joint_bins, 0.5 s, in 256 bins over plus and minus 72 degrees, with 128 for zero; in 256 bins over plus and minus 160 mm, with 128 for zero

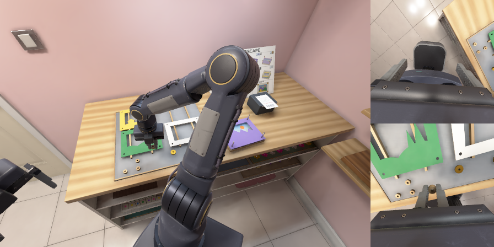R joints -82 -15 -101 123 -42 55 64, 304 -374 105, 1 0 -100, -86 -51 -1, 16. L joints -47 25 -5 86 -13 83 45, 377 -12 292, 0 0 -100, 0 -100 0, 110. Torso joints 479. Base. Head -64 48. Camera 5 -73 692, 29 -61 -74, -90 -43 0

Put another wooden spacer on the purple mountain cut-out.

195 121 176 133 126 132 112 0 128 128 128 128 128 128 128 255 129 128 128 128 128 128
